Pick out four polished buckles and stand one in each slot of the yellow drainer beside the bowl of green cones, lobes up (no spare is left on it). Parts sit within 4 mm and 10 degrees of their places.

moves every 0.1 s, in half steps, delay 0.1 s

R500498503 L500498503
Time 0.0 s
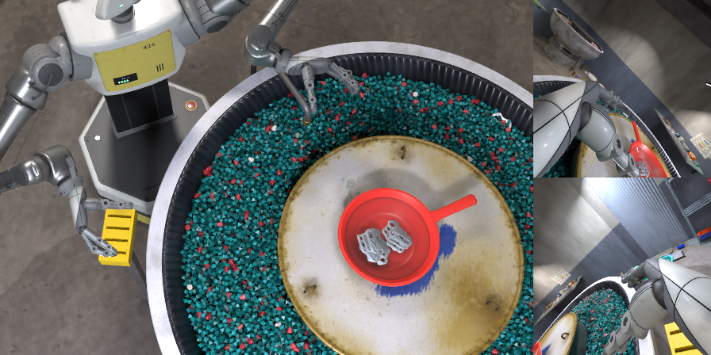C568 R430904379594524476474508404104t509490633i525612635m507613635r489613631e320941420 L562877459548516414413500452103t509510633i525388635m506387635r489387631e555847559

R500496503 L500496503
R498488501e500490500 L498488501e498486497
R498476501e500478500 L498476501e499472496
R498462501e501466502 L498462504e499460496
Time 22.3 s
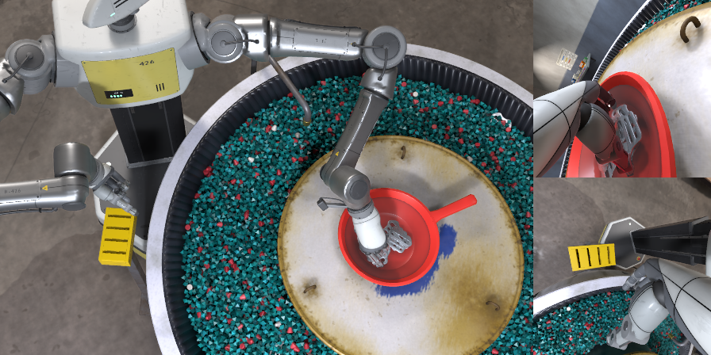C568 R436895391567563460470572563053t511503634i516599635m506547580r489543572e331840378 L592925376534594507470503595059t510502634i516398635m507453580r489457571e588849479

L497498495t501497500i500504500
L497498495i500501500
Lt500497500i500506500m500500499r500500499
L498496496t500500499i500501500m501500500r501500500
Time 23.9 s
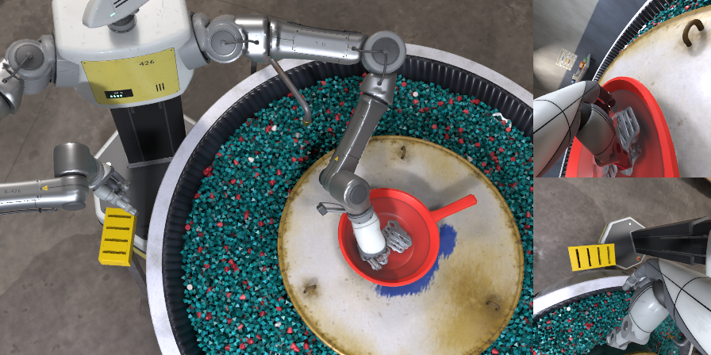C568 R436895391567563460470572563053t511503634i516599635m506547580r489543572e331840378 L591925373534594507470503595049t511494634i516404635m506453580r489457571e588850476

R501500501497498500500t501504500i500496500 L496498502t501496500i500504500
R506500500496498502500t501507500i500492500 L495498503t501495500i500505500
R508498500492496503500t502510500i500490500 L495498503500502500500t501495500i500505500
R511498499490496505500t502511500i500489500 Lt501495500i500505500
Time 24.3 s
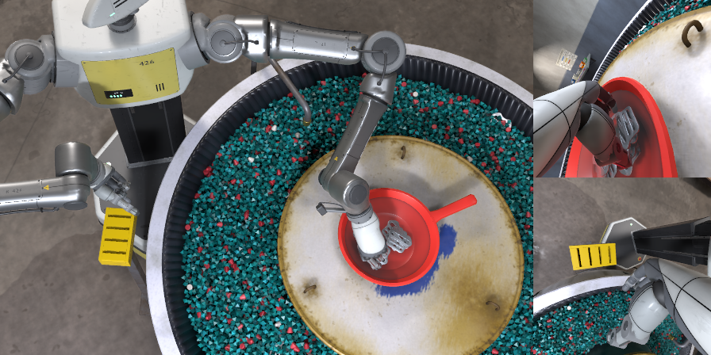C568 R437896390567563460469572562048t511506634i516595635m506547580r489543572e333840377 L591925373534594507470503595045t512492634i516407635m506453580r489457571e588850476

R514500499489494503500t502511500i500489500 Lt500497500i500503500
R517500496489494503500t502510500i500489500 Lt500492500i500508500m500500497r500500497
R517500496488494505500t501508500i500489500 Lt500492500
R520498496486494506500t501507500i500489500 L497494500t500493500m500500496r500500497
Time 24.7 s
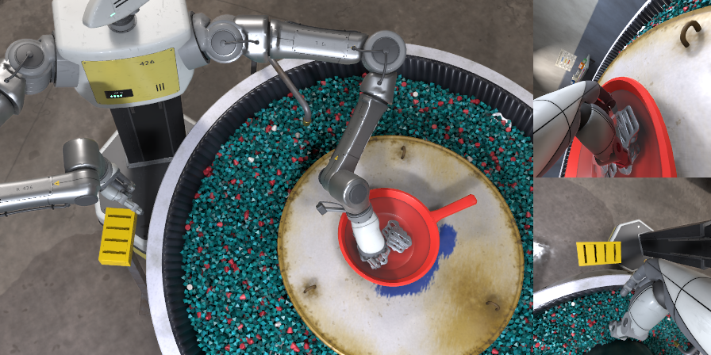C568 R440896389567561458465576555028t513519634i516581635m506547580r489543572e339838375 L591925373534594507471503596043t512490634i516409635m506453580r489457571e588850477

R520498496485492508500t501507500i500493500e545482486 L497478500t500493500m501500497r500500497e501486496
R520500496486492506500t501508501i500495500e545482489 L496458502t500493500m501500497r500500497
R518500498485492505500t499500500i500497499r500500499 L492434500500498500500t500493500i501507500m500500497r500500497
R518498498485492505500t500506498i501489497m500500498r500500498 L484422500t500493500m500500497r500499497
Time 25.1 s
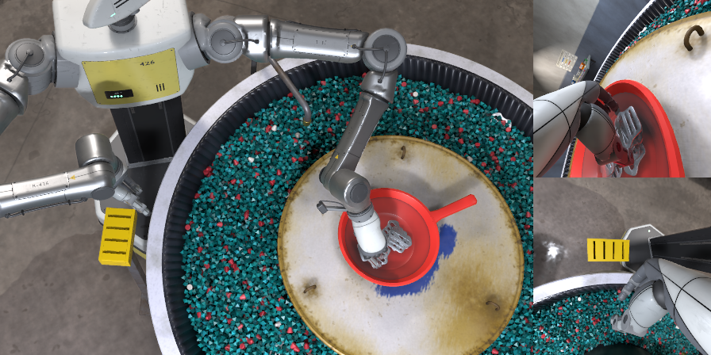C568 R445896388566561456458579545015t515528634i517572636m506547580r489543572e348835372 L591921373534594507471503596042t512490634i516409635m507453575r489457566e588847477

R517500496486494506500t500501500i499498500m500500501r500500499 L470424498502492504500
R520500496486494506500t500501500i500502501m500500501 L453436499505484510500t500493500m500500497r500499498
R521500495485492505500t500507499i500497499m500500499r500500499 L436460497506476514500
R521498495485492505500t500500501i500501500m500501500r500500501 L425482495508470518500t500493500m500499498r500499498
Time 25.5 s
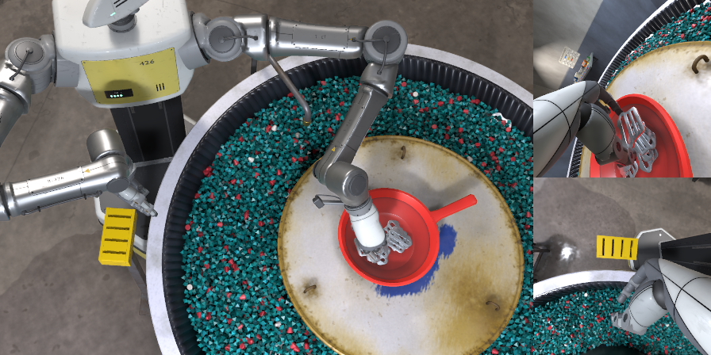C568 R449896387566559453452581534010t515531634i517568635m507547580r489543570e357832370 L585907373530595510465501594042t512490634i516409635m507453572r489456563e587842476

R520500496486494506500t500501500i499500500 L419494495508466518500
R518500498486494506500t500506499i501494499m500500499r500500499 L418496496508466521500
R518500498483492507500t500500501i500501501m500500501r500500501 L419496498508466521500e486508437
R518500498485492505500t500499501 L419496498510466519500
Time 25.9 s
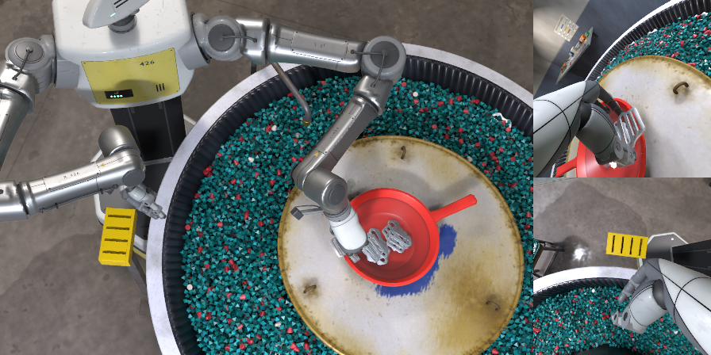C568 R454896385566556450447582523007t516534634i517566635m507547579r489543571e366830368 L569905372514597520445491583042t512490634i516409635m507452570r489455561e586844465

R520498496485492505500r500500501 L419496498508468518500
R520498496486494506500 L419498498508468518500
R520500496486494506500 L421498499508466521500
R520500496485492505500 L421496499508466521500
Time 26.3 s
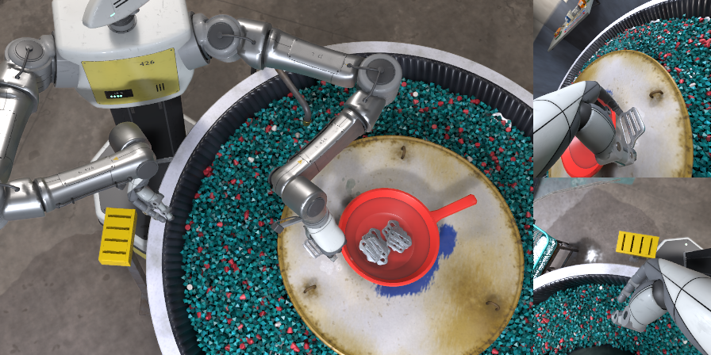C568 R459896384566554448442581511008t516533635i517568636m507547580r489543571e374828368 L552905372495596526429478567042t512490634i516409635m507452570r489455561e583846453

R518500498485492505500 L421496499508468521500
R518500498486492506500 L419496498508468518500e479504452
R520500496486494506500 L419498501508468518500
R520500496485494505500 L419498501508468521500
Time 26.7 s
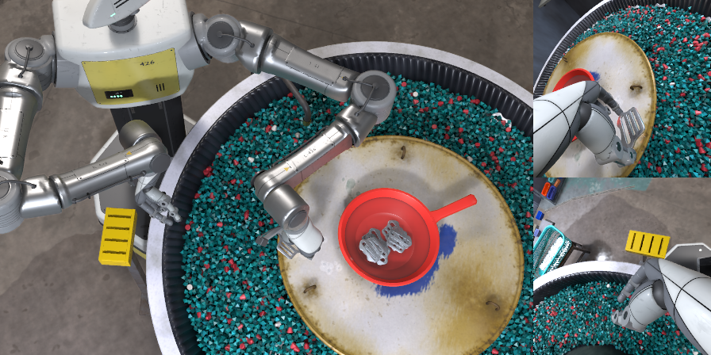C568 R464897382567551446438578497009t516533635i517568636m507547581r489543571e384826369 L532904371472592528419462544042t512490634i516409635m507452570r489455561e577847441

R520498496483492507500 L421498499508466521500
R520498496486492506500 L422498500507466519500
R520500496486492506500 L421498502507468519500
R517500496486494506500 L419498501508468521500
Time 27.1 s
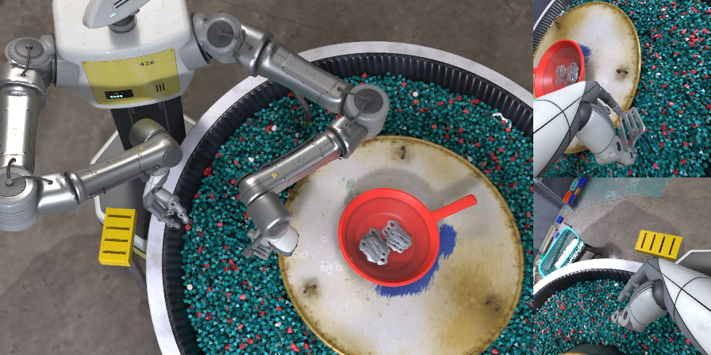C568 R468897381567549445435575487009t516533635i517568636m507547581r489543571e390824370 L517904371455586524417450524042t512490634i516409635m507452570r489455561e574849435

R515500498488494505500 L419498501508468521500
R513500498489494503500 L421498502507468519500
R510500498490496502500 L425498503507470519500
R508498500492496503500 L431498503507472517500
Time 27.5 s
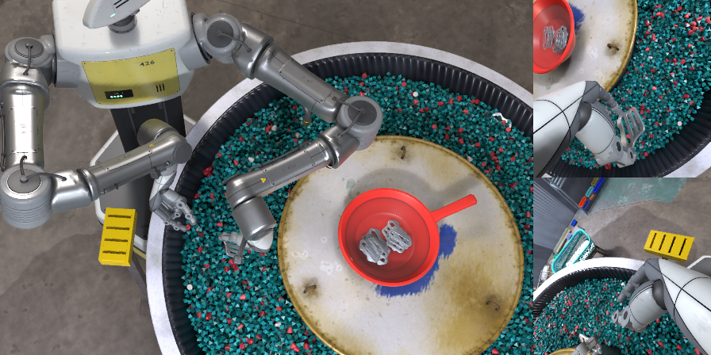C568 R472897380568546444433571477009t516533635i517568636m507547581r489543571e396823371 L500904370439577516422438502042t512490634i516409635m507452570r489455561e570852429

R507498501495496503500 L445498502506478514500
R506498500496498502500 L460498502503484511500
L479498503
hold
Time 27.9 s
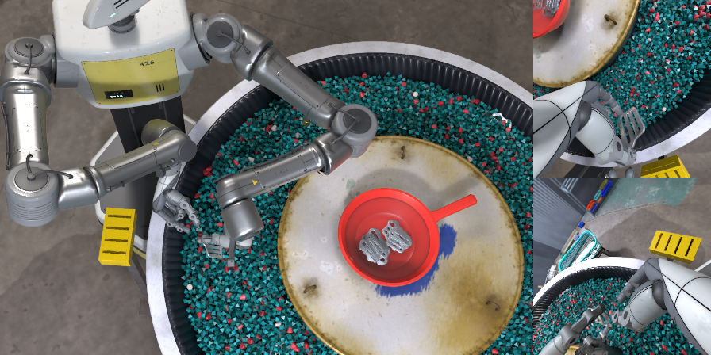C568 R474897379569545443432568473009t516533635i517568636m507547581r489543571e400823372 L488904370429570507430430486042t512490634i516409635m507452570r489455561e568855426

L499498501500500500500
hold
hold
hold
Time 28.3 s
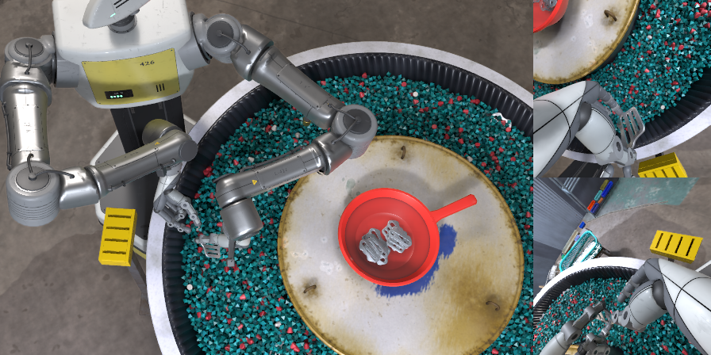C568 R474897379569545443432568472009t516533635i517568636m507547581r489543571e400823372 L487904370428569507430430486042t512490634i516409635m507452570r489455561e568855426

R511506491504504498500e503504500
R526512480507506498500e505512497
R531516477507506498500
R523514480t501504500i500498500
